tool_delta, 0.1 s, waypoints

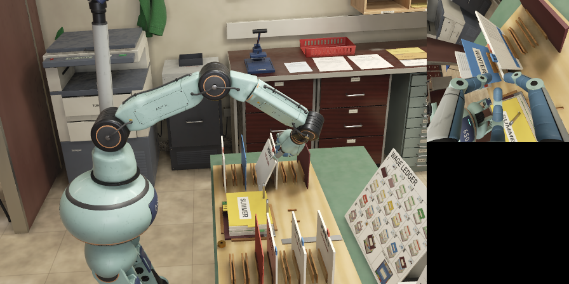R 199 863 1669, -32 70 64, 26 72 -65, 25, tips 0 -21 147, 18 10 147, -17 10 146. Base. Camera 1058, -2 44 90, 100 5 0

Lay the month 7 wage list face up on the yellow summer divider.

R493514526500500500499t500501500i500500500m500500500 B501500500
